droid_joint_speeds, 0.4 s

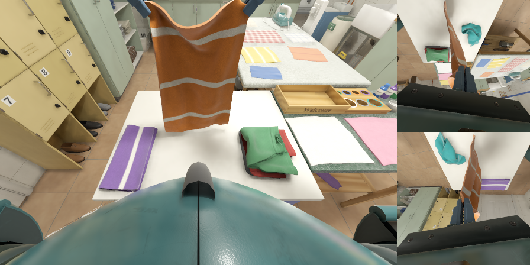R joints 113 39 -78 84 -67 84 -42, 513 -111 1259, 25 49 -84, -96 -1 -29, 4. L joints 126 40 -99 85 -54 75 -48, 514 119 1255, 25 -49 -84, 96 -1 29, 3. Torso joints 414. Base. Head 0 52. Camera 105 0 1335, 62 0 -78, 0 -100 0

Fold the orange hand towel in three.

[0.02, -0.08, -0.07, -0.12, -0.18, 0.00, -0.10, 1.00, 0.05, -0.08, -0.13, -0.08, -0.15, -0.06, -0.04, 1.00, -0.001, 0.000, 0.000, 0.000, 0.00, 0.00]
